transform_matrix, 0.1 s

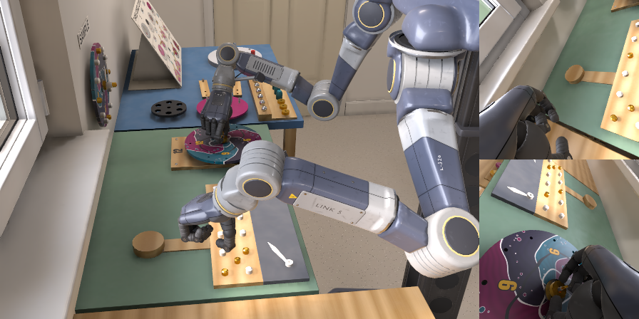R 473 -213 29, 1 0 -100, 23 97 0, 10, tips 18 28 107, 18 64 108, 7 43 74, -10 40 66, -21 39 59. L 447 365 140, 0 0 -100, -85 53 0, 12, tips 17 -28 107, 18 -66 108, 6 -43 74, -10 -40 66, -22 -39 60. Base. Camera 358 1080 760, 4 -85 -52, -100 -5 -1
right matrix: -0.972 0.233 0.006 0.473 0.233 0.972 -0.001 -0.213 -0.006 0.001 -1.000 0.029; gripper: 0.010; thumb: 0.018 0.028 0.107; index: 0.018 0.064 0.108; middle: 0.007 0.043 0.074; ring: -0.010 0.040 0.066; little: -0.021 0.039 0.059
left matrix: -0.530 -0.848 -0.004 0.447 -0.848 0.530 0.002 0.365 0.001 0.004 -1.000 0.140; gripper: 0.012; thumb: 0.017 -0.028 0.107; index: 0.018 -0.066 0.108; middle: 0.006 -0.043 0.074; ring: -0.010 -0.040 0.066; little: -0.022 -0.039 0.060
base: 0.000 0.000 0.000

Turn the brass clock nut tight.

right matrix: -0.896 0.444 -0.001 0.473 0.444 0.896 -0.002 -0.212 0.000 -0.002 -1.000 0.029; gripper: 0.011; thumb: 0.017 0.028 0.106; index: 0.018 0.062 0.107
left matrix: -0.530 -0.848 -0.003 0.448 -0.848 0.530 0.000 0.365 0.002 0.003 -1.000 0.140; index: 0.018 -0.065 0.108; little: -0.021 -0.039 0.060
